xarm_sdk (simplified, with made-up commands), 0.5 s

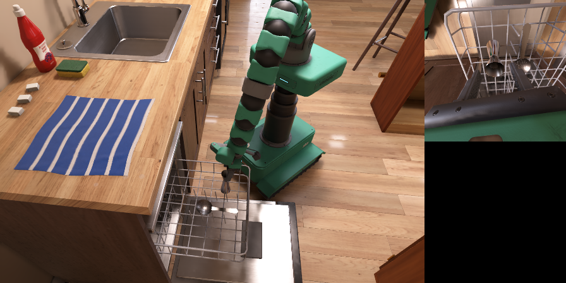R 569 196 574, 16 -10 -98, 57 82 1, 60. Camera 1003 668 1477, -40 -53 -75, -79 62 -1
arm.set_servo_cartesian([568.7, 195.6, 573.8, 179.7, 10.8, 145.3])
arm.set_gripper_position(460)

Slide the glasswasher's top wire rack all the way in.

arm.set_servo_cartesian([540.7, 294.3, 583.3, 180.0, 24.8, 145.2])
arm.set_gripper_position(233)
